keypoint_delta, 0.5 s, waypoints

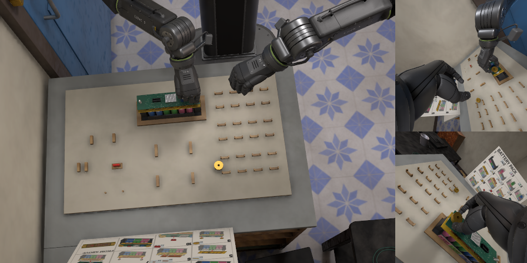R -79 1246 530, 0 100 0, 20 0 -98, 11, tips 13 23 105, 14 55 106, 6 38 58, -8 35 52, -18 33 47. L 48 1081 482, -12 98 -13, 96 15 23, 13, tips 12 -21 105, 13 -57 105, 6 -37 62, -8 -34 55, -18 -32 50. Base. Camera 1364, -5 95 32, 100 6 0

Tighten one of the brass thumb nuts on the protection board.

R501499501499501505501501493t492497500i508503500m500500499r500500500l500500500 L501500500495499500504500502t500500500i500500500m500500500r500500499l500500500 B500500500
